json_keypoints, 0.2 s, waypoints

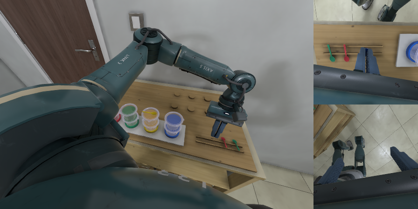R 281 -266 337, 0 0 -100, 0 -100 0, 110. L 419 67 86, -25 -11 -96, -30 95 -3, 4. Base. Head 45 43. Camera 88 58 466, 52 52 -68, 71 -71 0
{"right": {"points": [281.3, -265.6, 457.1, 281.4, -200.6, 337.1, 281.4, -330.6, 337.1]}, "left": {"points": [449.8, 79.8, 201.2, 415.6, 78.3, 85.6, 423.0, 55.1, 86.2]}, "base": [0.0, 0.0, 0.000], "head": [0.786, 0.752]}

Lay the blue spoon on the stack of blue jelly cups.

{"right": {"points": [281.4, -265.1, 457.1, 281.5, -200.1, 337.1, 281.5, -330.1, 337.1]}, "left": {"points": [433.6, 100.5, 226.6, 405.4, 105.7, 109.4, 407.0, 80.3, 110.7]}, "base": [-0.1, 0.1, 0.000]}
